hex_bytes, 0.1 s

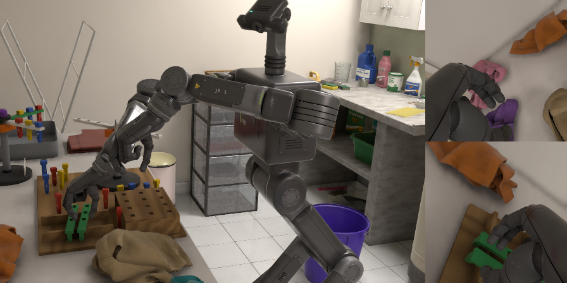R -346 646 1297, 1 100 -1, -98 0 -17, 29, tips 15 25 125, 24 69 126, 6 69 125, -10 40 66, -21 39 60. L -169 418 1086, 0 100 0, 95 0 32, 30, tips 15 -24 124, 23 -69 125, 6 -69 125, -10 -41 66, -21 -39 59. Base. Camera 1542, 1 30 95, 100 -4 0

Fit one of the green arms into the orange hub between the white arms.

8078018417F280082BADA7F77EB7F980081980080081A806800800800800800800800800800800800800AE5800800800800800800800800800800800800800800800800800800
